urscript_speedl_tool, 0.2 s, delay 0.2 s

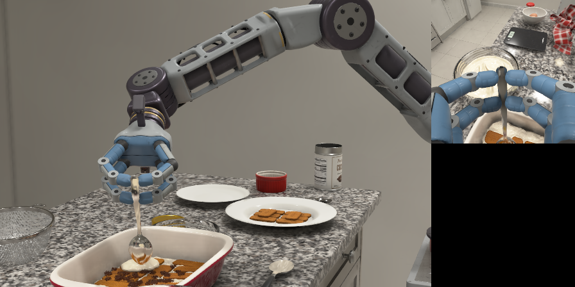R -122 260 1033, -4 50 -86, -100 -1 4, 7, tips 18 -12 130, 18 11 131, -18 10 131, -18 -10 131. Camera 1403, 0 17 98, 100 0 0

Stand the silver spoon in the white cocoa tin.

speedl(in_tool([0.018, 0.041, 0.004, 0.01, 0.22, 0.01]), a=5)
rq_move(255)
set_thumb([0.000, 0.000, 0.000])
set_index([0.000, 0.000, 0.000])
set_middle([0.000, 0.000, 0.000])
set_ring([0.000, 0.000, 0.000])
